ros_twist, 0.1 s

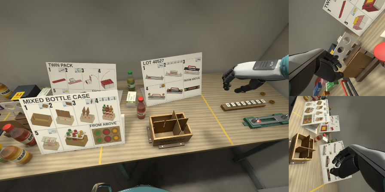R 405 -305 369, 30 -16 -94, 61 79 6, 14, tips 15 32 125, 24 61 125, 7 61 126. L 410 724 158, -4 30 -95, -99 -13 0, 14, tips 15 -33 125, 24 -61 125, 6 -61 125. Base. Head 0 48. Camera 111 0 650, 67 0 -74, 0 -100 0

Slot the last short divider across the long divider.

right_twist: {linear: {x: 0.000, y: 0.000, z: 0.000}, angular: {x: 0.00, y: 0.00, z: 0.00}}
right_gripper: {position: 0.014}
right_thumb: {thumb_x: 0.000, thumb_y: 0.000, thumb_z: 0.000}
right_index: {index_x: 0.000, index_y: 0.000, index_z: 0.000}
right_middle: {middle_x: 0.000, middle_y: 0.000, middle_z: 0.000}
left_twist: {linear: {x: 0.000, y: 0.004, z: -0.038}, angular: {x: 0.00, y: 0.00, z: 0.00}}
left_gripper: {position: 0.014}
left_thumb: {thumb_x: 0.000, thumb_y: 0.000, thumb_z: 0.000}
left_index: {index_x: 0.000, index_y: 0.000, index_z: 0.000}
left_middle: {middle_x: 0.000, middle_y: 0.000, middle_z: 0.000}
cmd_vel: {linear: {x: 0.000, y: 0.000}, angular: {z: 0.00}}
head: {pan: 0.00, tilt: 0.00}
